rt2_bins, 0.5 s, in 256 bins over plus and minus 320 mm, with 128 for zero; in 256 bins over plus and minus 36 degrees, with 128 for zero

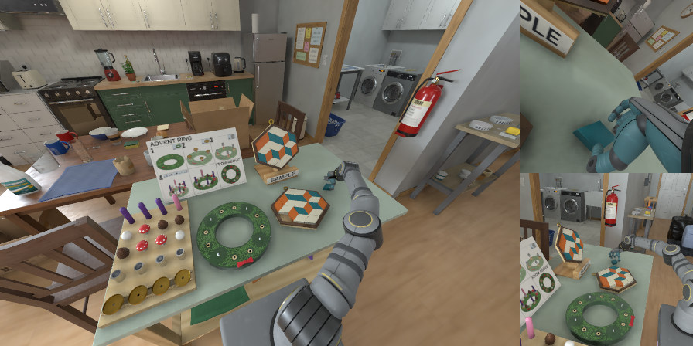R 506 -472 820, 0 0 -100, 88 -48 0, 27, tips 13 12 91, 13 67 92, 6 37 62. Base. Camera 19 125 1450, 72 -29 -63, -38 -93 0

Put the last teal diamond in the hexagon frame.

0 128 128 125 128 128 127 168 128 128 128 128 128 128 128 128 128 128 128 128
